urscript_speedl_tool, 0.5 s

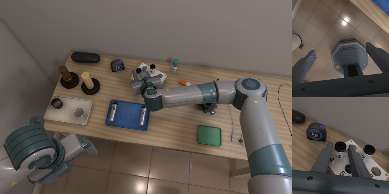R -31 801 537, -24 50 83, 96 -1 28, 40. L -221 639 82, 0 100 0, 81 0 59, 128. Camera 897, 0 89 45, 100 0 0

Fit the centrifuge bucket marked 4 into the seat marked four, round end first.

speedl(in_tool([0.023, 0.000, -0.077, 0.00, 0.00, 0.00]), a=5) # right
rq_move(144) # right
speedl(in_tool([0.000, 0.000, 0.000, 0.00, 0.00, 0.00]), a=5) # left
rq_move(0) # left
